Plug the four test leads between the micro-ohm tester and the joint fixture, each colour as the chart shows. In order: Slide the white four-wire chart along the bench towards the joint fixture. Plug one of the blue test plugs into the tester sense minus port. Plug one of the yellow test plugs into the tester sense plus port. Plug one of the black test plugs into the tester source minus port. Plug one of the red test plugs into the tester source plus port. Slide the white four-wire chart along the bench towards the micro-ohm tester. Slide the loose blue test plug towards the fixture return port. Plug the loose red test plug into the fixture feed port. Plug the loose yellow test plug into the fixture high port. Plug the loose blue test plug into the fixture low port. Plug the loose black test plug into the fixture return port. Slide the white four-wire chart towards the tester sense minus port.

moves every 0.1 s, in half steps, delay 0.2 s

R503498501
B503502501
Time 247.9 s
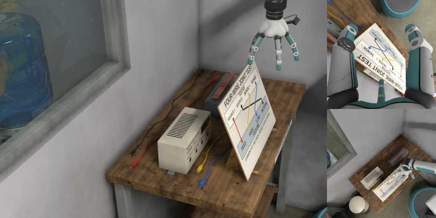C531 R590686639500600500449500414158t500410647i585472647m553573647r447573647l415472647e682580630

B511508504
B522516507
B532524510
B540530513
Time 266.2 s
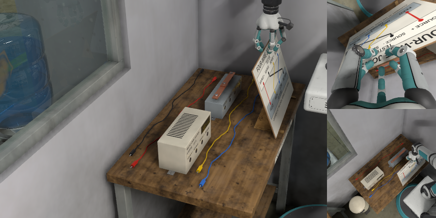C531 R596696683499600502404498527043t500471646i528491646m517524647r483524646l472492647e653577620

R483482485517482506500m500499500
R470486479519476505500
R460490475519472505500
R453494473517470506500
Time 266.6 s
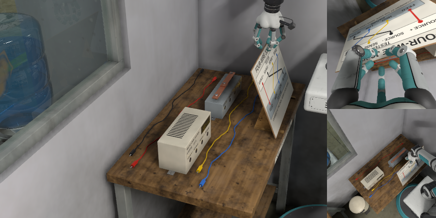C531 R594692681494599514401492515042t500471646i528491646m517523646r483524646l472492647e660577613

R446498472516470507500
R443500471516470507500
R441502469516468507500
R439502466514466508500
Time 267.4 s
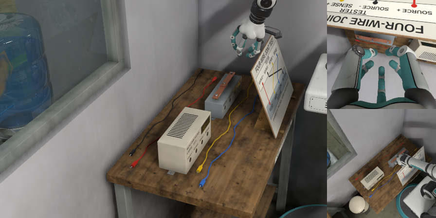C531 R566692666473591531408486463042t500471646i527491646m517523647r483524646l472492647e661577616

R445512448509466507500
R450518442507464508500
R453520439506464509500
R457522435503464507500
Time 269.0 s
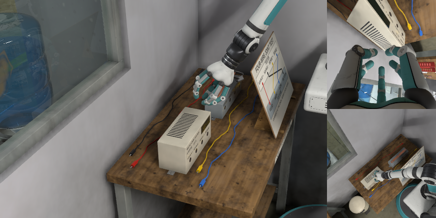C531 R524712609440580490469466411042t500471646i527491646m517523647r483524646l472492647e626581618

R490558420487468501500
R497560422487468501500
R502562424487468499500
R504564428486468497500
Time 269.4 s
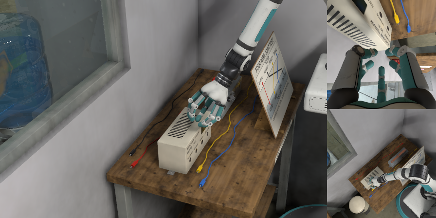C531 R519724590444577471489458410042t500471646i527491646m517523647r483524646l472492647e610588615

R505564429485468495500
R506562433485470495500
R505558442486474497500
R503554454488478496500
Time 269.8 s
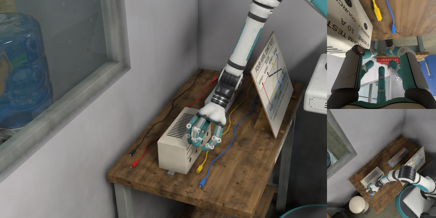C531 R520740571457574449511448415042t500471646i527491646m517523647r483524646l472492647e592602610

R504546466488482496500
R503538480490486495500
R503530490492490497500
R502522499
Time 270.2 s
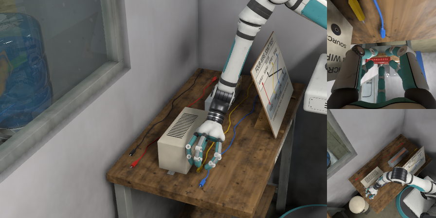C531 R520750563466571438520441422042t500471646i527491646m517523647r483524646l472492647e584611608

hold
R503500501500500500500
hold
hold
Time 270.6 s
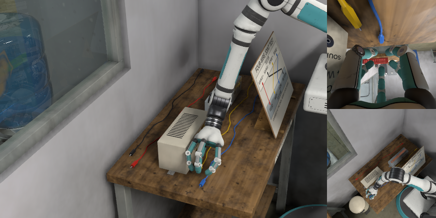C531 R520754562469569435522439424042t500471646i527491646m517523647r483524646l472492647e580617609

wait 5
R502510499
R499524498500502500500
R499534498
R499534498498502501500
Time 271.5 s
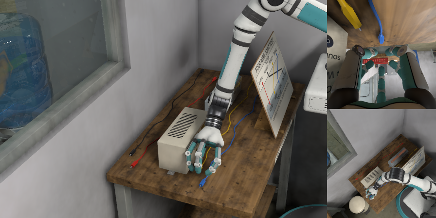C531 R520755562469570435522439424042t500471646i527491646m517523647r483524646l472492647e580618609

R502528499
R503520501
R503512503500500500500
R503506503t500501500i499501500m499498500r500499500l503500500
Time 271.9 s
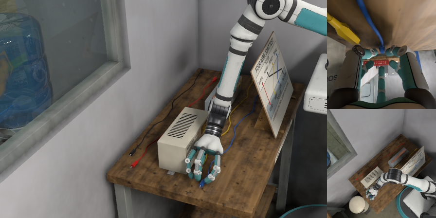C531 R520762562468569435520438424042t500471646i527491646m517523647r483524646l472492647e576624608

R505508502t500504500i496502500m496496500r502496500l506501500
R506510504t500506501i492503501m495493500r505494501l509502500
R506510504t500508501i490503500m493491500r506492500l510503500
R505508502t500509501i489503500m493490500r507491500l511504500
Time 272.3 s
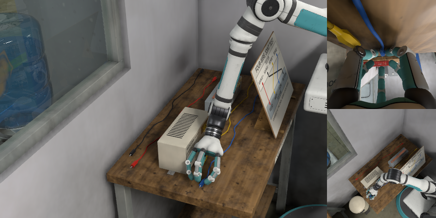C531 R520764562468570436521439423038t500475646i527492646m516522647r483523646l474492647e576625608

R505508502t500505500i490502499m496495499r507490499l506502499
R505506502t500506499m496495499r503495499l506502499
R505506502t500504499i490499498r503495499l505502499
R505506502t500509496i484500492m493490494r506492494l512504494
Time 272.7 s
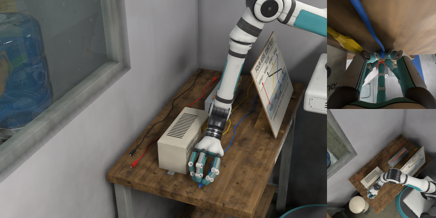C531 R520765563468570436520439423014t500485647i520498649m509512647r491512647l485495647e575626608

R506506504t500516491i473503484m487482486r512483487l521507486
R508506503t500519488i468503479m485479482r514480483l524508482
R505506502t500515490i473501483m488484486r512484486l520507485
R505506502t500514491i476501485m489485487r511486488l517506487
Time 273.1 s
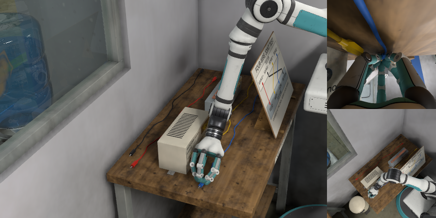C531 R521766563468570436520439424004t500490646i516502647m505507644r494508644l491497645e575626609

Rt500513492i477500487m490486489r510487490l516506489
Rt500512492i478500487l515505489
Rt500511493i478499488m491487490r509488491l515505490
Ri479499488m491488490l514505490
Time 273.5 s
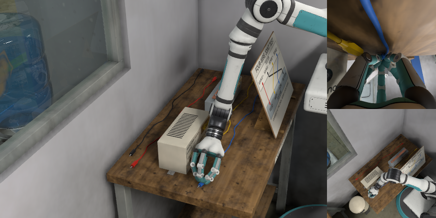C531 R521766564468569436520439424003t500490646i515503646m505507644r494508644l492497644e575626609

R505502502m491488491r509489491l514505491
R505496502t500510494i480499489m492488491r508489491l513505491
R504486500
R504476500m492489492r508489492
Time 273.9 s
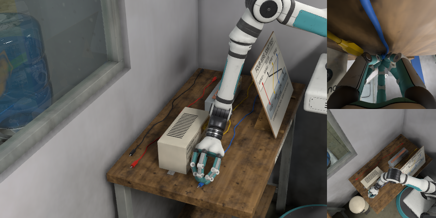C531 R521766564468569436520439424003t500490646i516503647m505507644r494508644l492497645e575626609

R503466501l513505491
R503460501
R503460501r508490492
R502462499i481499489m493490492l512505492
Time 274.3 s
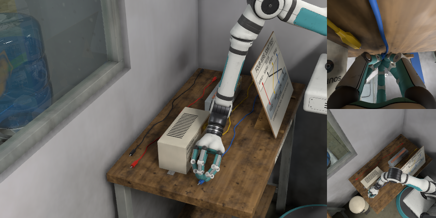C531 R521760564468569435520438424003t500489646i516502647m505506644r494508644l492497645e578621609

R502472499t500510494
R503480501i481499490r508490493
hold
hold
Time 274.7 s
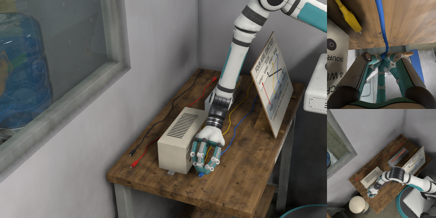C531 R521754564468569435520438424003t500489646i516502647m505506644r494508644l492497645e581616610

hold
hold
R514496503499506498500m493491493
R529494508499512496500r507491493
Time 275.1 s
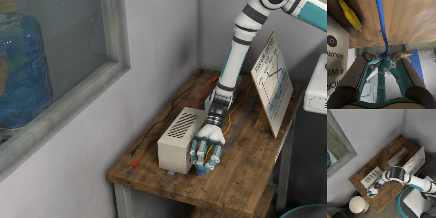C531 R521753564468569435520438424003t500489646i516502647m505506644r494508645l492497645e581616610

R544492513498516494500
R552490516497520493500
R558488522499524492500
R563488529500528494500
